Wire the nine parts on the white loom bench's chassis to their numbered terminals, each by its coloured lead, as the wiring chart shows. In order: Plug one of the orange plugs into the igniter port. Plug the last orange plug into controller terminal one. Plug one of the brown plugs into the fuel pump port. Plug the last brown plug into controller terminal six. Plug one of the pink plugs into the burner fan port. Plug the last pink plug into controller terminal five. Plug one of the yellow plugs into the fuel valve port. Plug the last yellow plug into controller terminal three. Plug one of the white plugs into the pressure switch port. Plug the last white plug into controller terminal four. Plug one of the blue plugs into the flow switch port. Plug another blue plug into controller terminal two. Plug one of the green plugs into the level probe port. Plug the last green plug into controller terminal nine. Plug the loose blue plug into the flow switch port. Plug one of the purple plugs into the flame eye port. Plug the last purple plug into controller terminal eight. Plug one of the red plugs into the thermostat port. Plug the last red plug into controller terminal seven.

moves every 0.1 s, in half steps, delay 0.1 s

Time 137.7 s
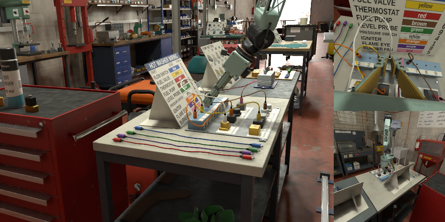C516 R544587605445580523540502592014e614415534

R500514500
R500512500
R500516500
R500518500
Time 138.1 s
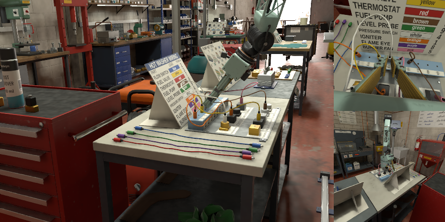C516 R544589605444580523540501592014e613417536

R500522500
hold
hold
hold
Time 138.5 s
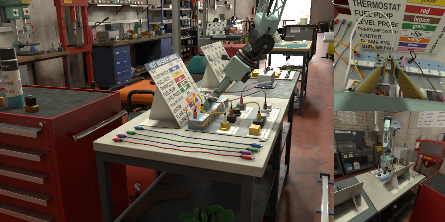C516 R543591605444579524540501592014e613418538

hold
hold
R501504499
R501500499
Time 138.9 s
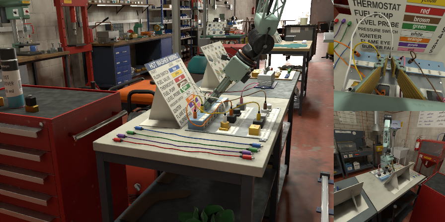C516 R543591605444579524540501592014e613418538

hold
hold
hold
R500498500
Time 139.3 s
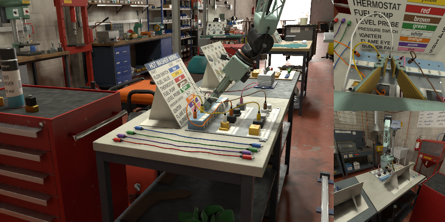C516 R543591605444579524540501591014e612418537

R500500500499500499512
hold
hold
R500500500
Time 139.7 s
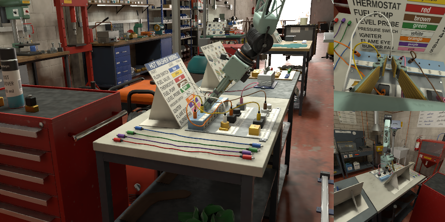C516 R543591605445580523540502591026e612418537

hold
hold
R507490498
R518472492
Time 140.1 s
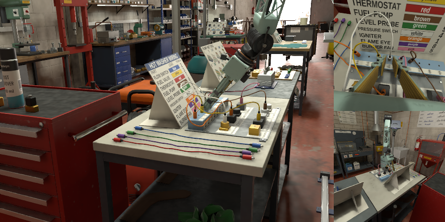C516 R544591605445580523540502591026e613417536

R532452486
R543436483
R549432479499502499500
R549434479496504496500
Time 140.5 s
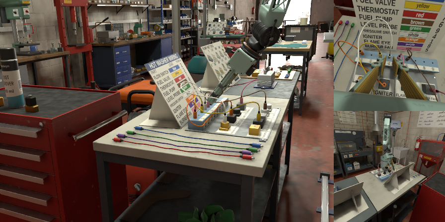C516 R549582603445580524541501591026e619412528

R540444483491508492500
R529460489488510489500
R521472492488512486500
R518478495489514485500
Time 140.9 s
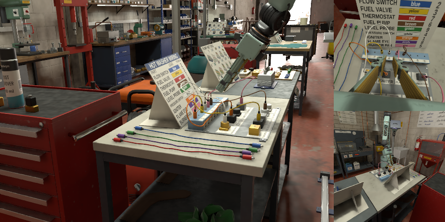C516 R558569599449583523546504589026e626405514

R518474492489514485500
R518474492488514486500
R520476493488516486500
R520474493489516485500
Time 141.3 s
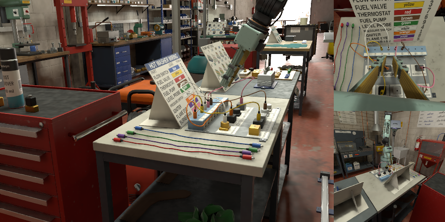C516 R562563597460589520556506583026e628401505

R521470492488516484500
R524466492485520481500
R527464492484522479500
R529458492482524478500
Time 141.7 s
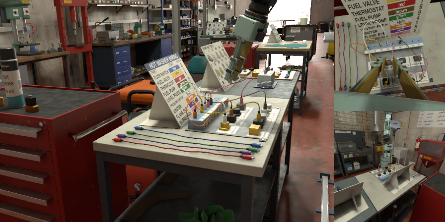C516 R566558596471594517565507575026e628400501

R532454494482526475500
R530452497480526474500
R524452503480524474500
R515458516482520478500
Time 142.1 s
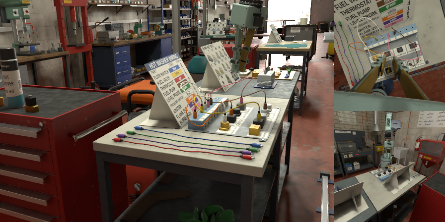C516 R573548594488599509579504562026e628400499

R503468527487516485500
R495482526493510490500
R495496517
hold
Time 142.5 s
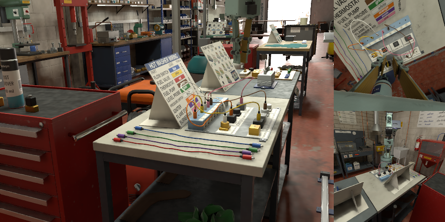C516 R574541598499600500586500552026e623402506

hold
hold
R499500501 B500499500
B500497503
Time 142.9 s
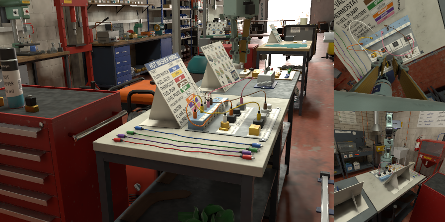C516 R574541599500600500586500552026e623402506

B500493507
B500489512
R500500500 B500485517
B500480523
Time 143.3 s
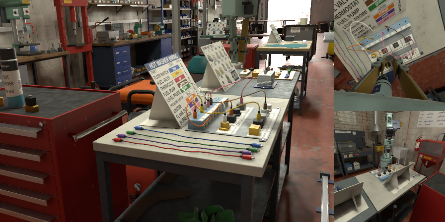C516 R572541600500600500584500554026e623402509

B499475528
B498470532
B497466535
B496462540
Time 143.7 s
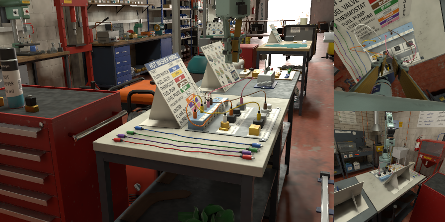C516 R565541602500600501579500561026e624402516

B495457544
B493453548
B490449551
B487445555
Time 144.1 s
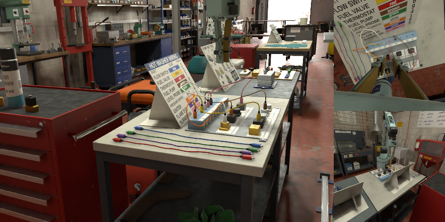C516 R555541606501600501571499571026e626402529

B484441557
B480438560
B476437562
B473435564
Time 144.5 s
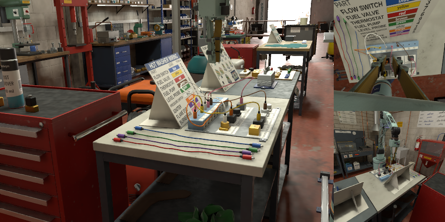C516 R547541609501600501558499582026e630402545

B470434566
B465434567
B461435567
B457436567
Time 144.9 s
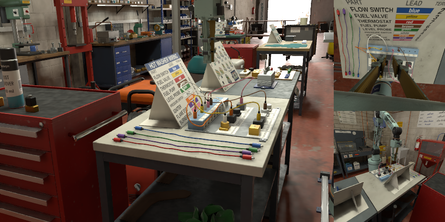C516 R543541610501600501543499590026e635402559

B454439567
B452441568
B450444567
B448448565
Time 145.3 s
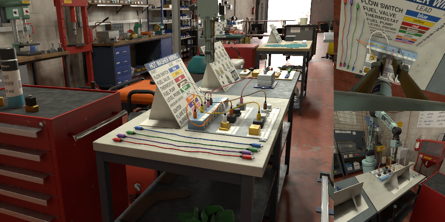C516 R545541609500600501522499598026e648402582

B447453563
B447457562
B448461560
B450465557
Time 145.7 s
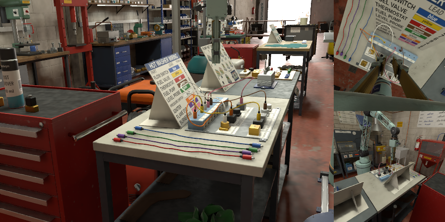C516 R552541606500600501506499600026e656402594

B451470555
B453475551
B456478548
R499500501 B460481544
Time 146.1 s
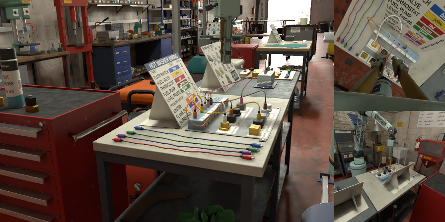C516 R562541602500600501490499599026e667402607

B464484540
B468487536
R500500500499500499500 B472490531
R500500500 B476493527
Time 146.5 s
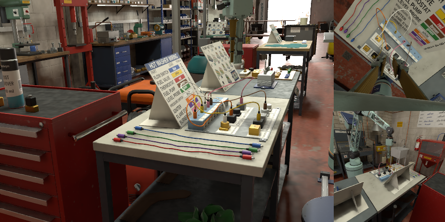C516 R572541598500600501477499597026e676402617

B480495522
B484495517
B489496512
B493499508
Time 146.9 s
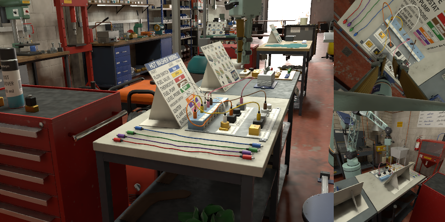C516 R577541596500600501471499596026e679402620

hold
hold
hold
R501500499
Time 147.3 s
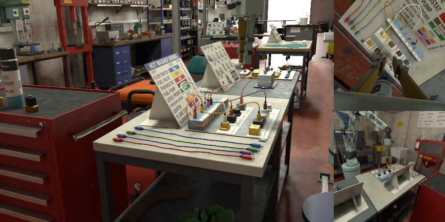C516 R578541595500600500470500595026e680402621

hold
hold
R484504482
R466510463
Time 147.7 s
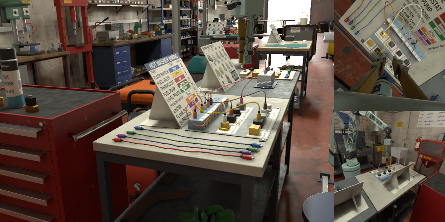C516 R578541595500600500470500595026e680402621

R448518444500504503500
R441518437500506508500
R436520433501510517500
R435522435501516523500
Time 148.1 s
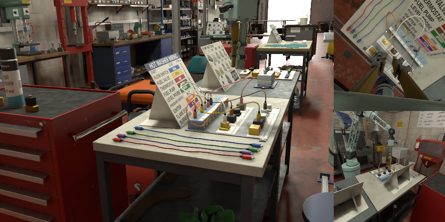C516 R566545582496600502474497597026e670407613

R433520436500518527500
R429522441500518530500
R430526444501520531500
R428526448500520533500
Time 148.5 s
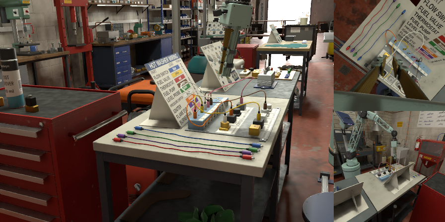C516 R551550569479598505489492599026e664411605

R426528451499518531500
R425530458500518530500
R423534465500518530500
R425534469500518530500
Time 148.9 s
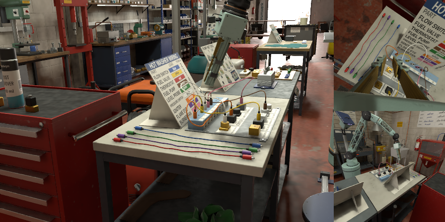C516 R537555561465593510503491600026e659415599

R425534478500516530500
R426536483503516530500
R427538490503516530500
R429538495501516528500
